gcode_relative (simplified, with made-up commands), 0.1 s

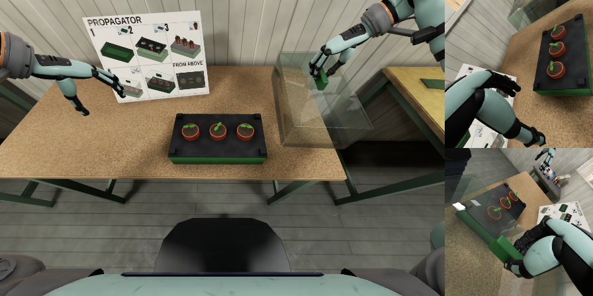R 541 -273 238, 0 0 -100, 2 100 0, 11, tips 13 27 104, 17 50 105, 3 50 105. L 429 279 248, 0 0 -100, -70 71 0, 72, tips 13 3 104, 18 -82 105, 4 -82 105. Base. Head 0 50. Camera 164 0 496, 49 0 -87, 0 -100 0

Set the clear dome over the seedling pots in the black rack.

T1 G91 G1 X-2.9 Y10.7 Z5.5 A0.0 B0.0 C-3.6 S0.0
T1 M100 (thumb) -1.7 0.3 -0.1
T2 G91 G1 X-0.5 Y0.4 Z0.9 A0.0 B0.0 C0.0 S72.8
